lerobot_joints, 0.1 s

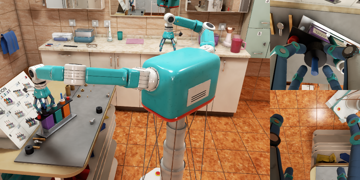R joints 86 76 -54 112 -69 105 149, 391 -299 319, 0 0 -100, 0 100 0, 126, tips 0 -73 123, 72 0 123, 0 72 123, -72 0 123. L joints 82 96 -97 73 -70 77 -5, 406 644 169, -1 1 -100, 100 7 -1, 45, tips 0 29 123, 29 0 123, 0 -29 123, -29 0 123. Torso joints 494. Base. Camera -766 980 868, 68 -57 -47, -64 -77 0
{"right_j1.pos": 85.8, "right_j2.pos": 76.4, "right_j3.pos": -54.5, "right_j4.pos": 112.0, "right_j5.pos": -69.5, "right_j6.pos": 105.4, "right_j7.pos": 148.9, "right_grip.pos": 100, "right_thumb_x.pos": 0.0, "right_thumb_y.pos": -72.6, "right_thumb_z.pos": 123.2, "right_index_x.pos": 72.4, "right_index_y.pos": 0.0, "right_index_z.pos": 123.3, "right_middle_x.pos": 0.0, "right_middle_y.pos": 72.4, "right_middle_z.pos": 123.3, "right_ring_x.pos": -72.4, "right_ring_y.pos": 0.0, "right_ring_z.pos": 123.3, "left_j1.pos": 81.6, "left_j2.pos": 95.7, "left_j3.pos": -96.9, "left_j4.pos": 73.4, "left_j5.pos": -70.0, "left_j6.pos": 77.1, "left_j7.pos": -5.5, "left_grip.pos": 35, "left_thumb_x.pos": 0.0, "left_thumb_y.pos": 28.8, "left_thumb_z.pos": 123.0, "left_index_x.pos": 28.8, "left_index_y.pos": 0.0, "left_index_z.pos": 122.9, "left_middle_x.pos": 0.0, "left_middle_y.pos": -29.1, "left_middle_z.pos": 123.2, "left_ring_x.pos": -28.9, "left_ring_y.pos": 0.0, "left_ring_z.pos": 123.2, "t1.pos": 494.1, "forward.pos": 0.0, "left.pos": 0.0, "turn_left.pos": 0.0}

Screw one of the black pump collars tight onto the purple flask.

{"right_j1.pos": 85.8, "right_j2.pos": 76.4, "right_j3.pos": -54.5, "right_j4.pos": 112.0, "right_j5.pos": -69.5, "right_j6.pos": 105.4, "right_j7.pos": 148.9, "right_grip.pos": 100, "right_thumb_x.pos": 0.0, "right_thumb_y.pos": -72.5, "right_thumb_z.pos": 123.2, "right_index_x.pos": 72.3, "right_index_y.pos": 0.0, "right_index_z.pos": 123.3, "right_middle_x.pos": 0.0, "right_middle_y.pos": 72.3, "right_middle_z.pos": 123.3, "right_ring_x.pos": -72.3, "right_ring_y.pos": 0.0, "right_ring_z.pos": 123.3, "left_j1.pos": 81.2, "left_j2.pos": 95.8, "left_j3.pos": -96.9, "left_j4.pos": 73.7, "left_j5.pos": -69.9, "left_j6.pos": 76.3, "left_j7.pos": 21.5, "left_grip.pos": 35, "left_thumb_x.pos": 0.0, "left_thumb_y.pos": 28.2, "left_thumb_z.pos": 123.1, "left_index_x.pos": 29.0, "left_index_y.pos": 0.0, "left_index_z.pos": 122.8, "left_middle_x.pos": 0.0, "left_middle_y.pos": -28.4, "left_middle_z.pos": 123.1, "left_ring_x.pos": -28.1, "left_ring_y.pos": 0.0, "left_ring_z.pos": 123.0, "t1.pos": 494.1, "forward.pos": -0.3, "left.pos": 0.0, "turn_left.pos": 0.0}
